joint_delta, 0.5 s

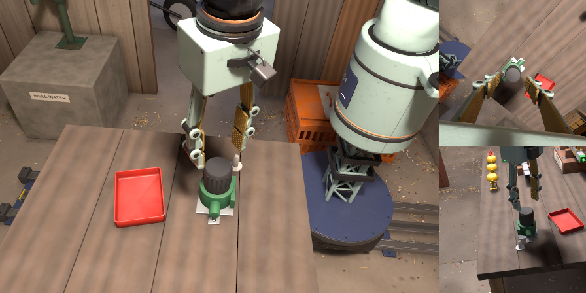R joints -46 33 109 -1 38 101, 529 510 161, 1 -1 -100, 81 58 0, 78. Torso joints 153. Camera 521 946 620, 1 -69 -73, -100 -7 5

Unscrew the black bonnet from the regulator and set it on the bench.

R503504503514491497500
